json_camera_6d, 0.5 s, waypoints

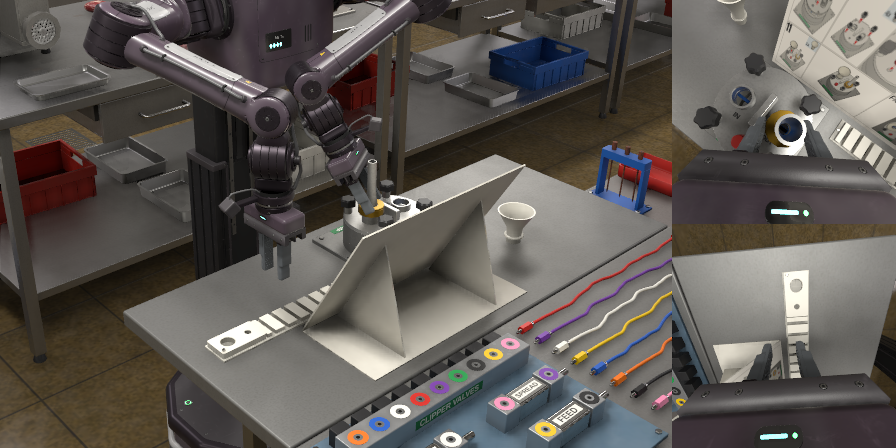R -105 75 1635, -1 88 48, -67 -36 64, 34. L 72 -47 1922, 48 82 31, -26 47 -85, 52. Base. Camera 1013, 1 -87 -49
{"right": {"position": [-0.105, 0.075, 1.635], "rotation": [-0.738, 0.318, -0.595, -0.675, -0.360, 0.644], "gripper": 0.034}, "left": {"position": [0.072, -0.047, 1.922], "rotation": [0.841, -0.322, -0.436, -0.260, 0.467, -0.845], "gripper": 0.052}, "base": [0.000, 0.000, 0.000]}

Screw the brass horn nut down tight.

{"right": {"position": [-0.104, 0.075, 1.635], "rotation": [-0.741, 0.317, -0.592, -0.671, -0.367, 0.644], "gripper": 0.034}, "left": {"position": [0.073, -0.046, 1.922], "rotation": [0.649, -0.150, -0.746, -0.669, 0.356, -0.653], "gripper": 0.042}, "base": [0.000, 0.000, 0.000]}
